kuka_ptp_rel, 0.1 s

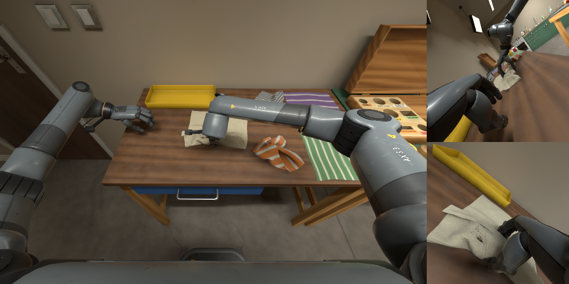R joints 68 37 -75 92 -143 74 -97, 576 0 868, 4 0 -100, 99 -12 4, 57, tips 18 19 124, 28 94 126, 6 92 125, -16 90 121. L joints 34 51 -18 67 117 -81 -80, 602 287 904, 7 -42 -90, -16 89 -43, 35, tips 17 -21 123, 26 -72 125, 6 -73 125, -15 -73 121. Torso joints 668. Base. Head 0 52. Camera 125 0 1416, 62 0 -79, 0 -100 0

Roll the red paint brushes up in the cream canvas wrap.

R: GRIP(42.8)
L: GRIP(35.1)
